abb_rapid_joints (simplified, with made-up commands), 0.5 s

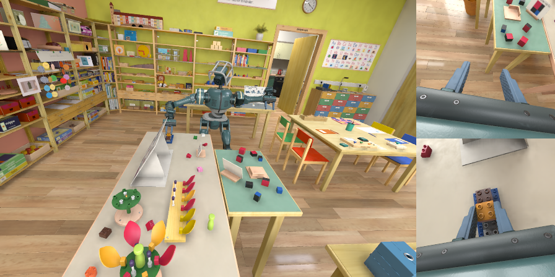R joints 13 69 -8 98 -118 54 14, 537 -479 63, 70 1 -71, -1 -100 -2, 30. L joints 76 99 -43 121 -84 70 17, 416 409 303, 74 -11 -67, -16 -99 -1, 56. Torso joints 244. Base. Camera 1902 -306 695, -89 11 -44, 8 99 9
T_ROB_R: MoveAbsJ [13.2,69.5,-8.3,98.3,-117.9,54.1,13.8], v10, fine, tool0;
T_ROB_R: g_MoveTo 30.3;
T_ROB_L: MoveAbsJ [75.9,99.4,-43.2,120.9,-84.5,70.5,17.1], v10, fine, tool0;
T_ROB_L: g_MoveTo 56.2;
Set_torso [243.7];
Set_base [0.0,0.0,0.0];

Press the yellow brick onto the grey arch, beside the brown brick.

T_ROB_R: MoveAbsJ [13.2,68.4,-9.1,97.5,-119.0,53.3,13.5], v20, fine, tool0;
T_ROB_R: g_MoveTo 0.1;
Set_base [0.2,0.0,0.0];
